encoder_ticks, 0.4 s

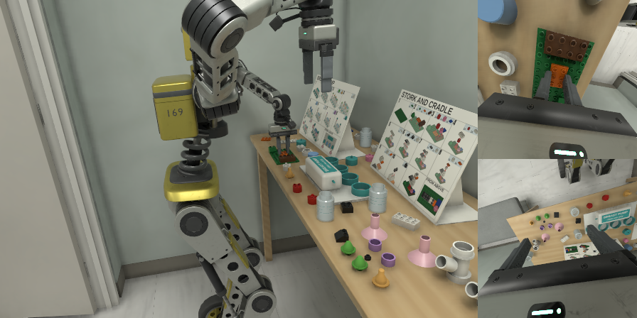R joints 8 122 27 119 -44 100 -140, 270 -299 413, 0 0 -100, 0 100 0, 110. L joints 84 73 -116 120 -108 65 -37, 327 308 31, 0 0 -100, -100 0 0, 24. Torso joints 414. Base. Camera 7 -1075 552, 9 93 -36, 99 -12 -9
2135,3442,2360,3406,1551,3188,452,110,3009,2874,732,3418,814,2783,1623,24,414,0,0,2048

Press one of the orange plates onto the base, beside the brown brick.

2132,3445,2362,3405,1552,3186,452,110,2991,2865,727,3405,803,2765,1625,14,414,0,0,2048
